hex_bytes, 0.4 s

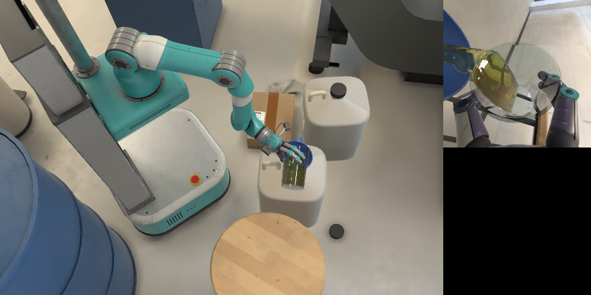R 107 1314 625, 74 29 -61, 23 -96 -18, 67, tips 0 -42 122, 10 38 123, -10 40 123. Camera 1857, -9 88 47, 99 11 0

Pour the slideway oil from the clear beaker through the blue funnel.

80E8088017C37E179882A800800800800800800800800800
